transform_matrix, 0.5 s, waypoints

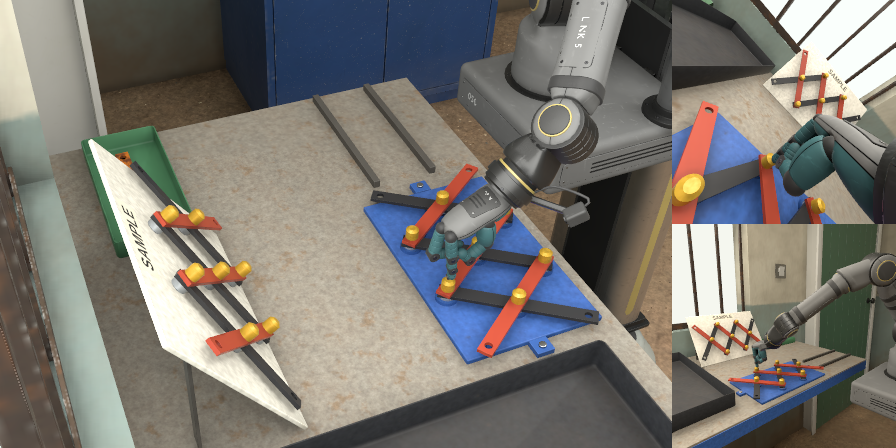R 450 366 51, 19 1 -98, 98 -2 19, 0, tips 18 37 67, 15 39 104, 5 37 62. Base. Camera 907 1035 830, -31 -68 -66, -92 40 2
matrix: 0.016 0.982 0.188 0.450 1.000 -0.019 0.014 0.366 0.017 0.187 -0.982 0.051; gripper: 0.000; thumb: 0.018 0.037 0.067; index: 0.015 0.039 0.104; middle: 0.005 0.037 0.062
base: 0.000 0.000 0.000

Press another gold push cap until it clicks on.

matrix: 0.016 0.984 0.175 0.449 1.000 -0.017 0.000 0.365 0.003 0.175 -0.985 0.050; index: 0.014 0.043 0.105
